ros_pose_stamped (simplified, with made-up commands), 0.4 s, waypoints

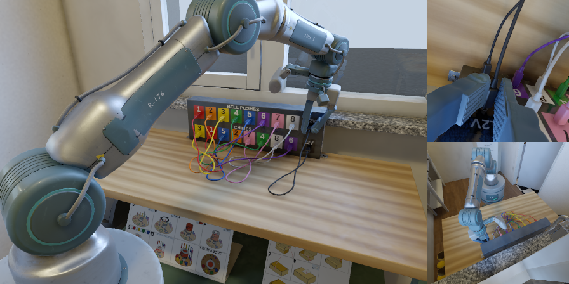R 751 -70 114, 7 18 -98, -33 93 15, 11. Base. Camera -87 -432 460, 68 61 -40, 66 -75 -3
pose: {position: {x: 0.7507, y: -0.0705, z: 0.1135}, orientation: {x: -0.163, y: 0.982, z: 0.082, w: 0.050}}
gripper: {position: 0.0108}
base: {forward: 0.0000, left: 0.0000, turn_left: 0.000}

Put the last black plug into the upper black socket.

pose: {position: {x: 0.7620, y: -0.0665, z: 0.1136}, orientation: {x: -0.164, y: 0.982, z: 0.082, w: 0.055}}
gripper: {position: 0.0000}
